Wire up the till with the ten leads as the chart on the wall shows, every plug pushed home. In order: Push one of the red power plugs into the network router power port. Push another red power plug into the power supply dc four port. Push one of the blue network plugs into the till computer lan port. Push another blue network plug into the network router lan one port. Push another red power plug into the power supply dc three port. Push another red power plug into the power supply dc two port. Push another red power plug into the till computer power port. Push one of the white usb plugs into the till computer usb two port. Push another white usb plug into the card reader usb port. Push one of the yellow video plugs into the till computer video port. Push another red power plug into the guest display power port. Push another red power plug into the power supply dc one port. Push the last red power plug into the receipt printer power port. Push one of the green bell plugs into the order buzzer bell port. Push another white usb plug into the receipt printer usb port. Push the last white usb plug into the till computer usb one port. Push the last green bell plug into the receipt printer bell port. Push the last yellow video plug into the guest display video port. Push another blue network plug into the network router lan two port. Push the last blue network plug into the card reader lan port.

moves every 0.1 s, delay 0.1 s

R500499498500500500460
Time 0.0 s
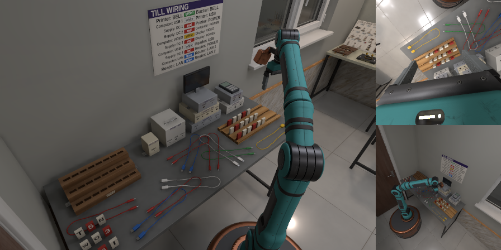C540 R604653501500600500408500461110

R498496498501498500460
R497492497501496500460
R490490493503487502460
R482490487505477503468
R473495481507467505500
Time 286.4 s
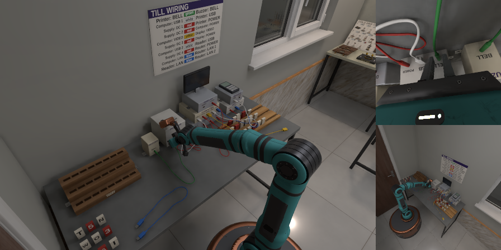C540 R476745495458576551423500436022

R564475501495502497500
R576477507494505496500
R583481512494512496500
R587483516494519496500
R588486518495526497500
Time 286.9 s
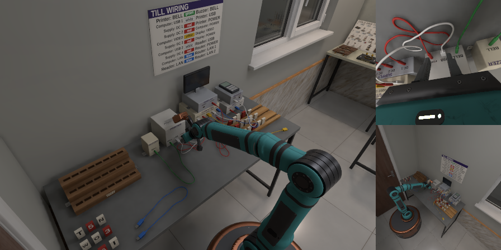C540 R498737495463579548421499439039

R590488520495531497500
R590489520496534498500
R591490520496536498500
R591491520497537498500
R591492520497537499500
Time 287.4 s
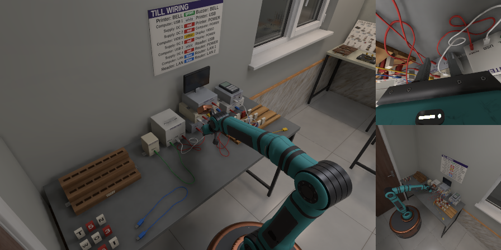C540 R534732504486584552403498477039

R591493521498538499500
R592493521499538499500
R592494521500539499500
R592495521501539498500
R591496520501539498500
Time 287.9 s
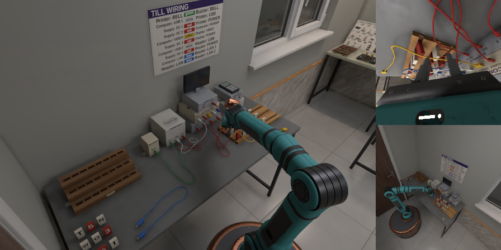C540 R568730512511586551403497525039

R591497520502539498500
R590497520502538497500
R590498520503538496500
R590500521503537495500
R590501521503536495500
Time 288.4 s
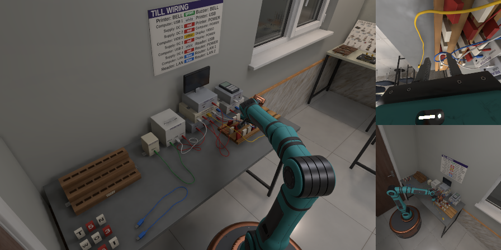C540 R601729520535584541426498568039

R589503521503534494500
R589504521503532493500
R587506522504526492500
R584509523504519491500
R573513522503511491500
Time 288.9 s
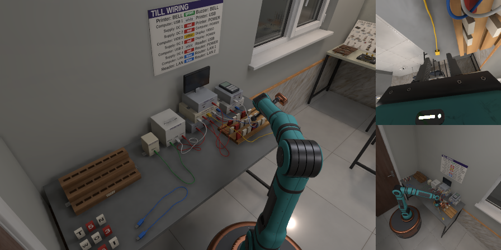C540 R634731529554580525460498591039

R559516520503505492500
R538515516
R521512510
R509507506
R503503502
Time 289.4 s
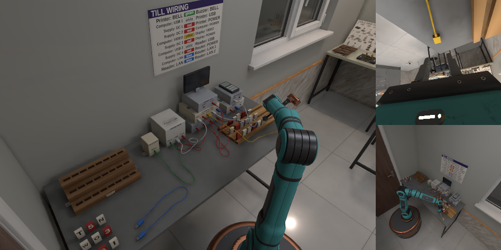C540 R653737535561575524466499594039

hold
hold
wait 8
R499498498
hold
hold
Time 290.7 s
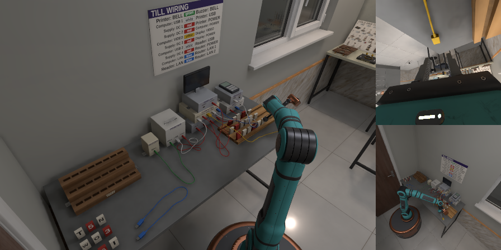C540 R653737536562575524466499594039

R500502499
R501508500500501499500
R503516501
R504524502499501499500
R505527502499501499500
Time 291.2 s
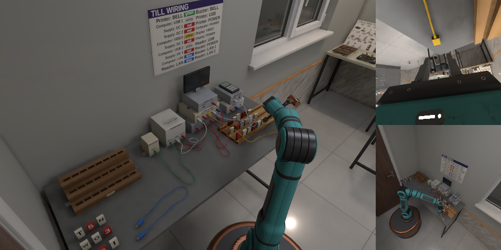C540 R654740536562575523466499594039

R504527502499501499500
R502523500
R501520499
R500515499
R500510499
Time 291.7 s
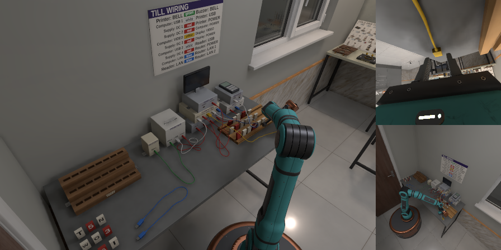C540 R655750537563574522467500594039

hold
hold
hold
R499499499500500500460
hold
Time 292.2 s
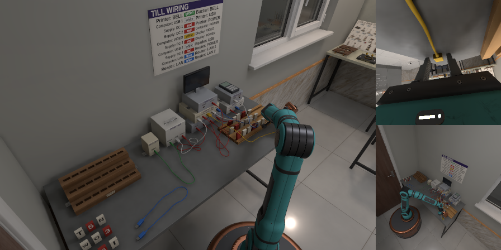C540 R655752537563574522467500594037

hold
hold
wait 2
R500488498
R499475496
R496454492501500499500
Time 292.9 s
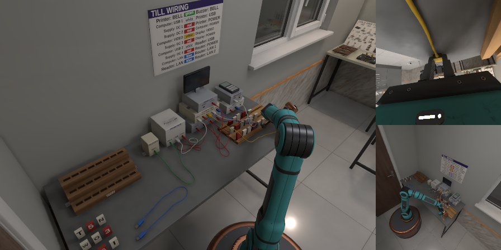C540 R655750537563574522467501594020

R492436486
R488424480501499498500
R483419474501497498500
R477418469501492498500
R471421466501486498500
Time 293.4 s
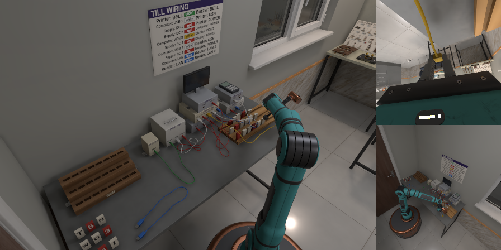C540 R650724530564573524465500593020

R465425463501479498500
R460429460501475498500
R453435457502471498500
R447441456502469499500
R441448454502466499500
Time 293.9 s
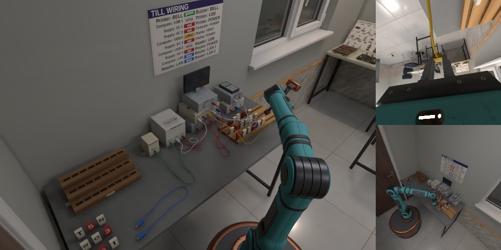C540 R635698515555571544437500578020

R436453454501464500500
R431459455501462500500
R427465456501461500500
R424472460501460500500
R421478463501459501500
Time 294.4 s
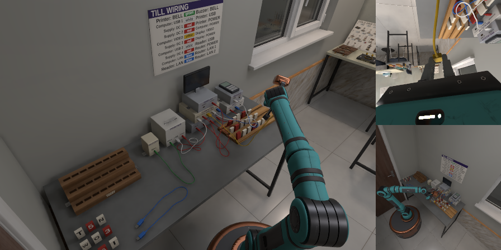C540 R613684500533570564411501545020

R418486469500459501500
R415493475499459502500
R413502485498459501500
R412511495498459501500
R413521508498460501500
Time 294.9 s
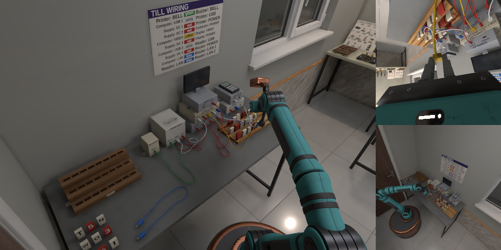C540 R579680489493570571401502489020

R417529520497461501500
R423535532497464501500
R430539543497467500500
R439542552497473500500
R446543560497478500500
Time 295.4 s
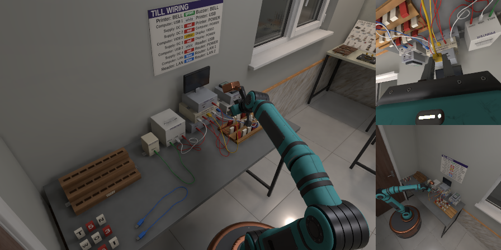C540 R552691498466573560414501449020

R454543566498486500500
R459541569
R464537565499497500500
R468531558
R474524546
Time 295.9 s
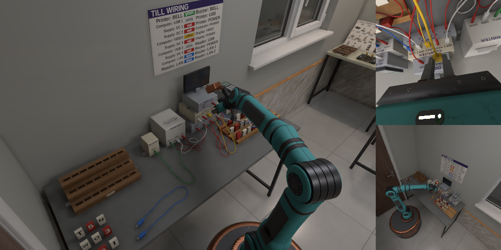C540 R534707524457574551423500436020

R479516533
R487509519
hold
hold
hold
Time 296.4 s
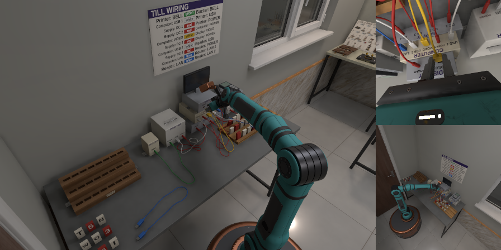C540 R529712533457574551423500436020

R500500500
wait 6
R501499499
hold
hold
R500498500
R498498502499500499500
R497498504
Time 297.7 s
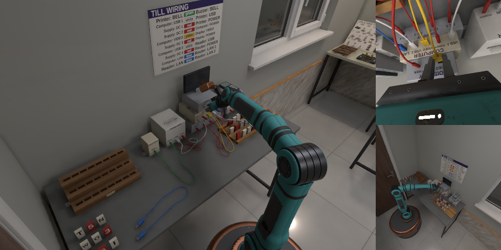C540 R529712533457574551423500436020

R496499505
R495499505499500500500
R495498505
R495498505
R495498505
